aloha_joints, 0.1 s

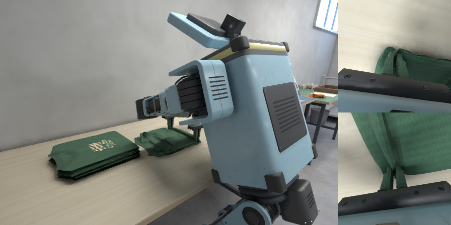R joints 99 16 -91 73 -102 82 -121, 557 -76 23, 0 -1 -100, 0 100 -1, 8. L joints 93 1 -95 103 68 -90 103, 321 -76 23, 0 0 -100, 1 100 0, 8. Torso joints 432. Base. Camera -354 689 484, 74 -61 -29, -63 -77 2
[1.619, 0.020, -1.664, 1.806, 1.193, -1.563, 1.798, 0.07, 1.733, 0.283, -1.589, 1.282, -1.787, 1.425, -2.120, 0.07, 0.432, 0.000, 0.000, 0.000]

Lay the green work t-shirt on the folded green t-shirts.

[1.626, 0.038, -1.656, 1.830, 1.205, -1.575, 1.801, 0.04, 1.740, 0.270, -1.584, 1.278, -1.780, 1.433, -2.113, 0.05, 0.432, 0.000, 0.000, 0.000]
